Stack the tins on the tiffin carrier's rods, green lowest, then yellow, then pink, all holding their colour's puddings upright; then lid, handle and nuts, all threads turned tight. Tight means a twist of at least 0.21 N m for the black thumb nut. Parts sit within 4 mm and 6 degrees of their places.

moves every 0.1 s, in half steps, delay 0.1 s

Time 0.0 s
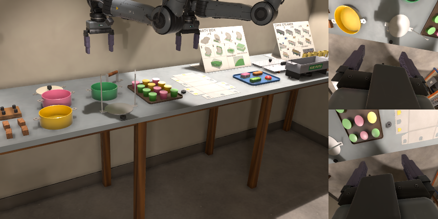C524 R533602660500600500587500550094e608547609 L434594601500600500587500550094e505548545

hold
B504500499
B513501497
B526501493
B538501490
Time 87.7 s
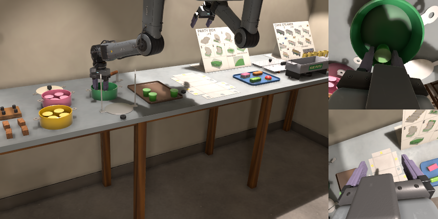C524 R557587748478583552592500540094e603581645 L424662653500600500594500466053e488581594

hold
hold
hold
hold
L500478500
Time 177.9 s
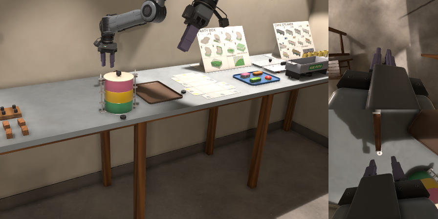C524 R428639696500600499593500463042e489555640 L515562494458583462478532592015e604485476

R508516537501516501500
R502510517501508501500
hold
hold
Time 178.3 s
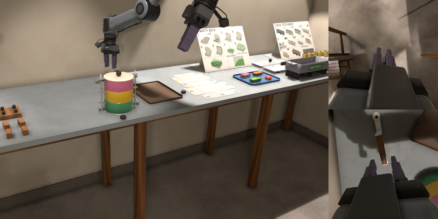C524 R430643705500600499587500450042e483554644 L515562494458583462478532592015e604485476

R501498501
R501502501
R501516501
R500534500
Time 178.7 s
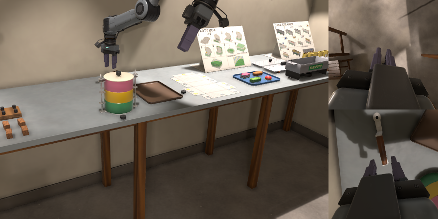C524 R430643705500600500587500450042e483554644 L515562494458583462478532592015e604485476

R500552500
R500560500
R500548500
R500530500
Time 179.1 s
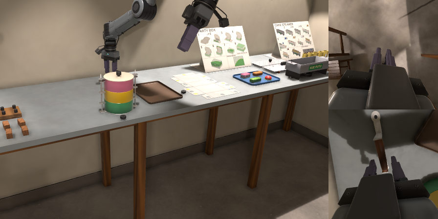C524 R430654705500600500587500450042e478553647 L515562494458583462478532592015e604485476

R500514500
hold
hold
R500500500500500500460
R500500500500500500460
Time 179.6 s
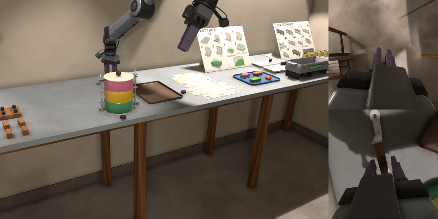C524 R430658705500600500587500450042e477552648 L515562494458583462478532592015e604485476

R500500500500500500460
R500500500500500500462
hold
hold
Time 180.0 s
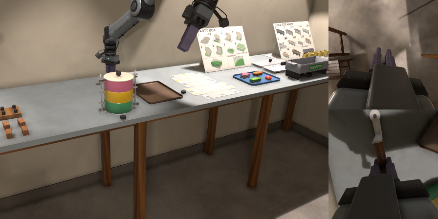C524 R430658705500600500587500450019e477552649 L515562494458583462478532592015e604485476

hold
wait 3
R500478497
R503452489500502500500
R505430462500506500500
